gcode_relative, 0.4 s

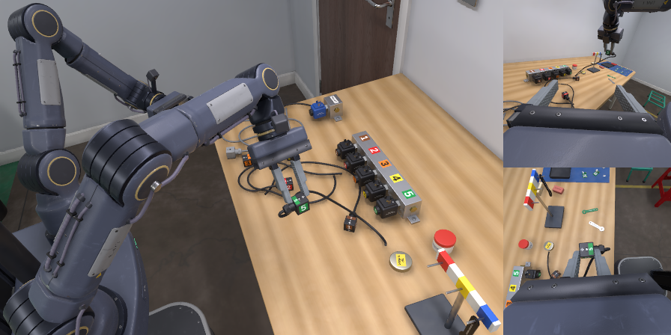R 544 -164 261, 1 -60 -80, -100 -2 1, 27. L 435 235 232, 52 -85 -9, -84 -53 11, 110. Camera 351 -639 835, 17 70 -69, 92 -37 -15

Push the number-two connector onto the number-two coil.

T1 G91 G1 X-60.1 Y-27.5 Z26.2 A0.0 B-0.1 C-0.8 S0.1
